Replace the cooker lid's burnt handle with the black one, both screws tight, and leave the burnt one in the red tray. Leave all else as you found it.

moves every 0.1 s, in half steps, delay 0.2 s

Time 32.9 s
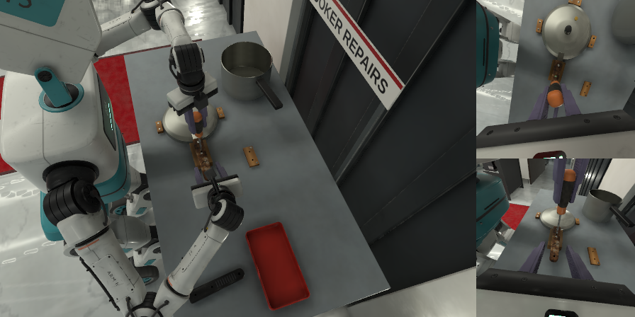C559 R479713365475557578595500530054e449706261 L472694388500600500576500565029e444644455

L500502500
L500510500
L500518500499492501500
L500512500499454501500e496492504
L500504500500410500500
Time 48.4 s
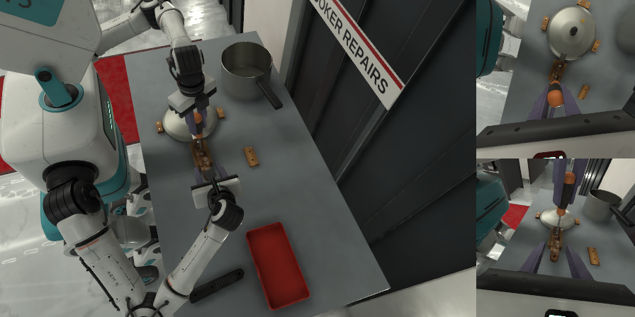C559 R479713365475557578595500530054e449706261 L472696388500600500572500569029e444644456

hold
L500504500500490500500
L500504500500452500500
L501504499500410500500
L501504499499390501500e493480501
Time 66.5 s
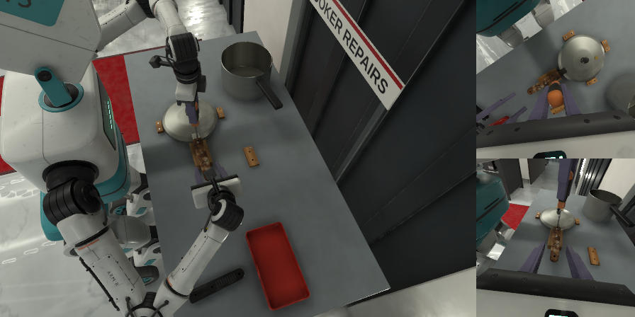C559 R479713365475557578595500530054e449706261 L468696400500600500498500600029e438642467

L500502500500386500500e489474500
L500502500500386500500
L500502500500386500500
L500502500500388500500e486472497
L500502500499388499500
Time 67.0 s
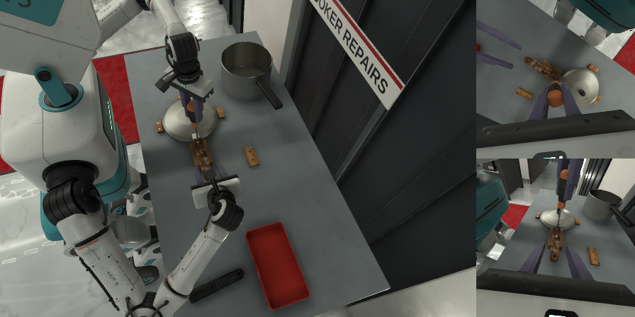C559 R479713365475557578595500530054e449706261 L468696400500600500411500545029e435635467

L500502500500386500500
L501502499500386500500
L500502500500386500500e483466491
L500502500500386500500
L500502500500388500500
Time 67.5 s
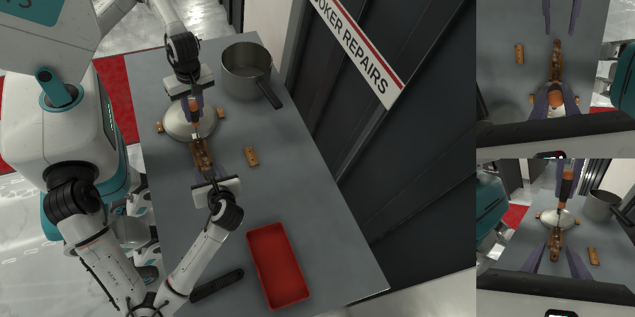C559 R479713365475557578595500530054e449706261 L468696400500600500418500442029e432628465

L499502499501388499500
L499502499501386499500e482464484
L500502500500386500500
L500502500500388500500
L500500500500396500500e477466477
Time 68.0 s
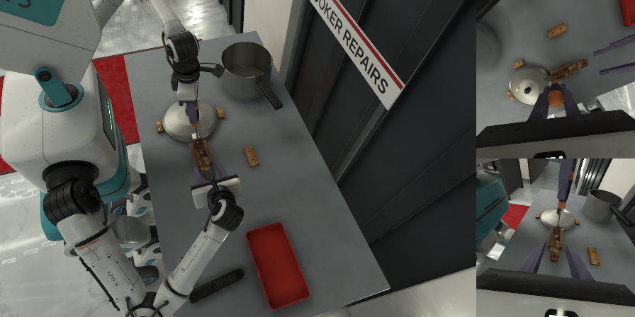C559 R479713364475557578595500530054e449706261 L468696400500600500512500401029e427619462

L500490500500434500500
L500478500500484500500
L500480500500548500500
L501494499500596500500
L503500500500614500500
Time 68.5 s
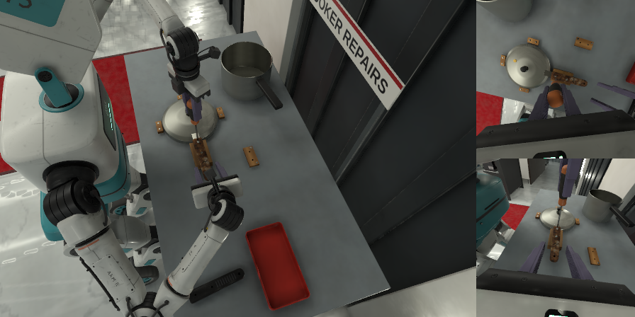C559 R479713365475557578595500530054e449706261 L468693400500600500562500421029e423612458

L500500500500616500500
L500500500500618500500e517530517
L500500500500618500500
L500500500500618500500
L500500500500618500500
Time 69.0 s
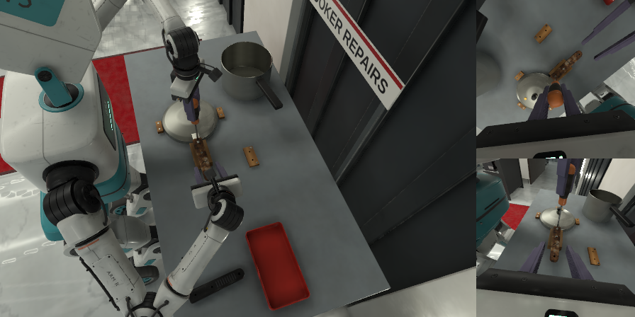C559 R479713365475557578595500530054e449706261 L468693400500600500459500409029e428621463

L500500500500618500500e514528509
L500500500500616500500
L499500499500618500500
L500500500500618500500
L500500500500618500500e511526503
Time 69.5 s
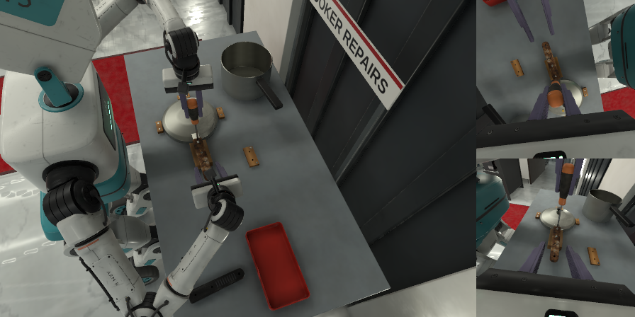C559 R479713365475557578595500530054e449706261 L468693400500600500400500496029e433630466

L500500500500618500500
L499498499500618500500
L499500499501618501500
L500500500501618501500e510520496
L500500500500618500500
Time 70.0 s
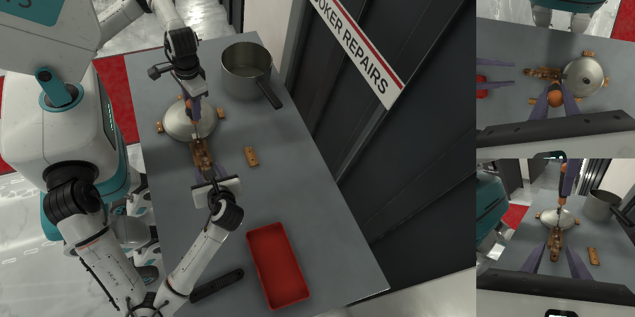C559 R479713365475557578595500530054e449706261 L468693400500600500454500589029e436638467

L500502500500618500500e500502503
L500506500500614500500e499498501
L500502500500596500500
L500502500500574500500
L500500500501542499500
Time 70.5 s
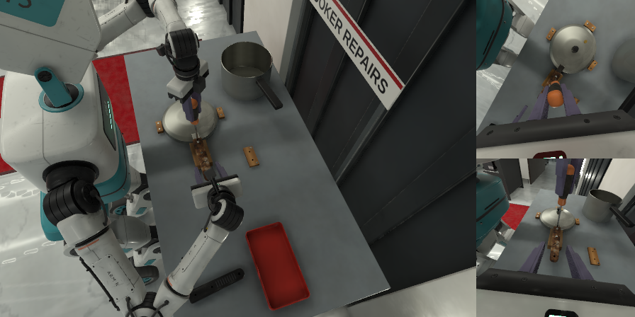C559 R479713365475557578595500530054e449706261 L468694400500600500557500582029e438641467

hold
L500500500500502500500
hold
hold
L500508500
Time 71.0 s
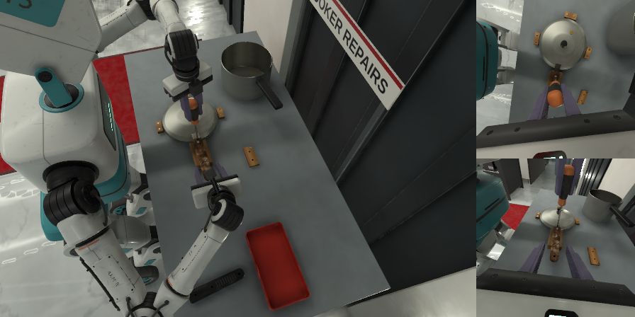C559 R479713365475557578595500530054e449706261 L468694400500600500577500564029e439644467

L500518500500492500500
L500514500500452500500
L500504500500408500500e492482506
L500502500499390501500
L500502500499386501500
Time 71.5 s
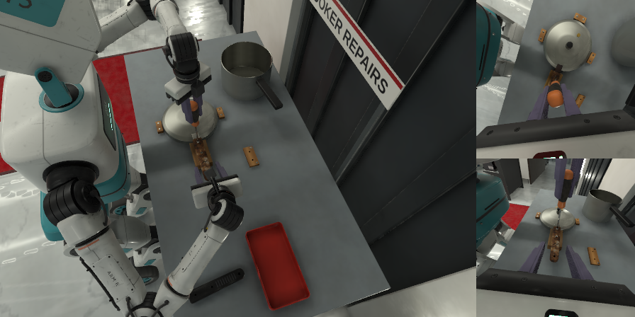C559 R479713365475557578595500530054e449706261 L468696400500600500558500581029e439644467

L500502500500386500500e490478501
L500502500500386500500
L500502500500386500500e487472499
L500502500500386500500
L500502500500386500500
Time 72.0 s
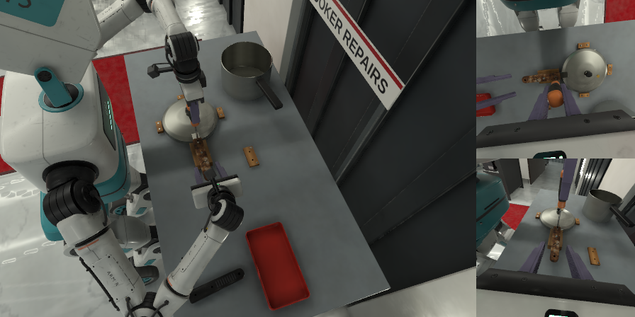C559 R479713365475557578595500530054e449706261 L468696400500600500456500590029e436638467

L500502500500388500500e487472496
L500502500500388500500
L500502500500386500500
L500502500500386500500e486470491
L501502499500386500500
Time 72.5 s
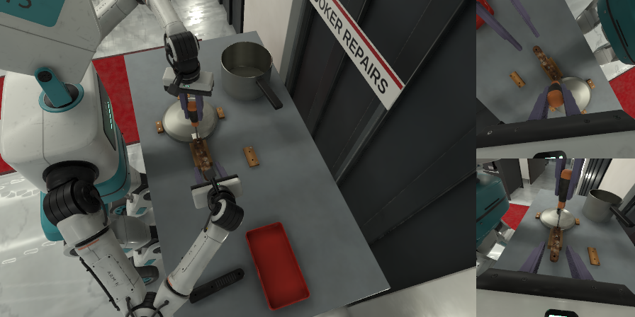C559 R479713365475557578595500530054e449706261 L468696400500600500400500504029e433630466

L500502500500386500500
L500502500500388500500e483466489
L500502500500388500500
L500502500500386500500
L500502500500386500500
